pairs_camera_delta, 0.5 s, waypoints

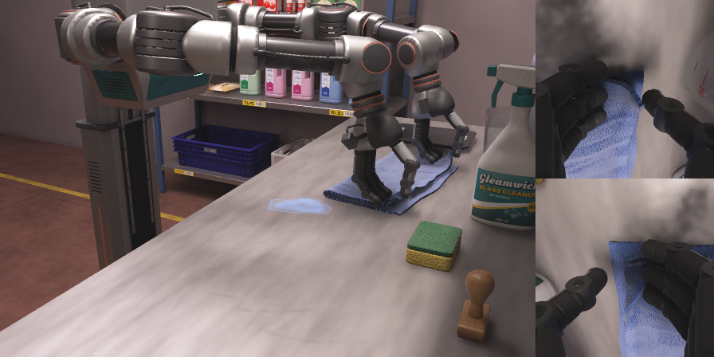R 227 23 927, 29 95 12, -73 14 67, 29, tips 0 -24 145, 23 23 146, 0 23 146, -23 23 146. L 399 -59 1146, 29 95 12, 74 -14 -66, 29, tips 0 24 145, 23 -23 146, 0 -22 147, -23 -23 147. Camera 1282, 0 -94 -35

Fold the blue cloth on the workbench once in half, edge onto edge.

R: position x=+9 y=-35 z=-20 rotation rx=-0.5 ry=+0.2 rz=-0.6 grip=+6 thumb thumb_x=+0 thumb_y=-5 thumb_z=+0 index index_x=+0 index_y=+5 index_z=+0 middle middle_x=+0 middle_y=+5 middle_z=+0 ring ring_x=+0 ring_y=+5 ring_z=+0 | L: position x=+10 y=-34 z=-21 rotation rx=-0.5 ry=+0.2 rz=-0.7 grip=+6 thumb thumb_x=+0 thumb_y=+5 thumb_z=+0 index index_x=+0 index_y=-5 index_z=+0 middle middle_x=+0 middle_y=-5 middle_z=+0 ring ring_x=+0 ring_y=-5 ring_z=+0
